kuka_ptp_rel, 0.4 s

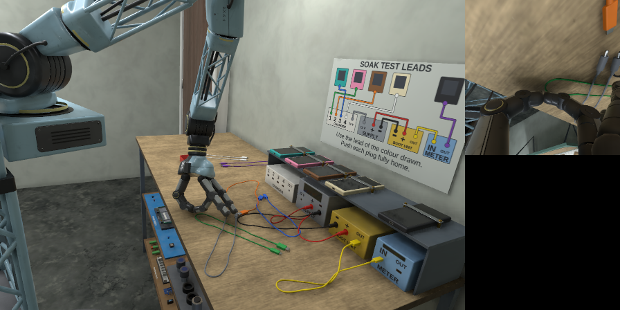R joints 49 56 34 133 -85 48 130, 399 -197 19, -27 -25 -93, 37 -92 14, 0, tips 0 -9 159, 30 125 157, 0 10 162, -30 124 158. Torso joints 620. Base. Camera -139 -821 489, 71 63 -32, 68 -73 7

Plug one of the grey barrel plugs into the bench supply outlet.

PTP_REL {A1 -2.97, A2 0.57, A3 2.85, A4 1.63, A5 2.33, A6 1.15, A7 7.49}
SET_thumb({thumb_x 0.0, thumb_y -1.8, thumb_z -0.3})
SET_index({index_x 0.0, index_y -4.1, index_z 4.3})
SET_middle({middle_x 0.0, middle_y -1.2, middle_z -0.5})
SET_ring({ring_x 0.0, ring_y -3.5, ring_z 2.0})
SET_torso({t1 1.4})
